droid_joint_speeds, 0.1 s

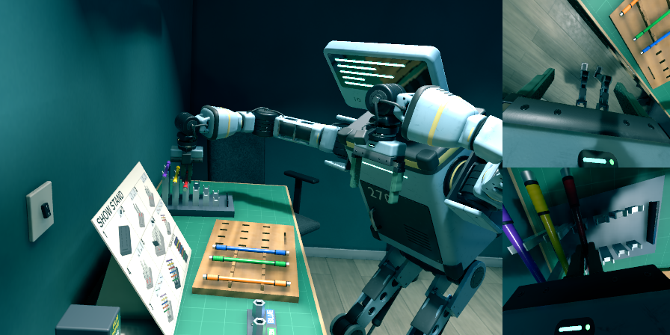R joints 132 66 -101 69 -90 94 -61, 531 -576 108, -5 -8 -100, -89 45 1, 9. L joints 152 42 -88 114 121 -101 76, 398 169 289, 0 0 -100, 0 -100 0, 110. Torso joints 352. Base. Camera 1175 856 601, -52 -81 -27, -85 52 6

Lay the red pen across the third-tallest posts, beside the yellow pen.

[0.00, 0.01, 0.00, 0.01, 0.01, -0.01, 0.00, 0.80, 0.00, 0.00, 0.00, 0.00, 0.00, 0.00, 0.00, 0.00, 0.000, 0.000, 0.000, 0.00]
